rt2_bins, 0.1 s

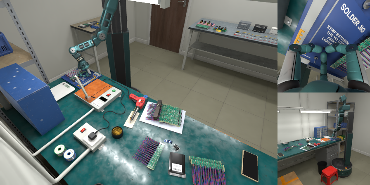R 209 -324 775, 0 0 -100, -64 -77 0, 12, tips 0 -14 137, 12 7 137, -13 7 137. Base. Camera 1396 -67 1560, -74 14 -66, 19 98 0

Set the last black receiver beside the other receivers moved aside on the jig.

0 128 128 125 128 128 128 234 128 128 128 128 128 128 128 128 128 128 128 128
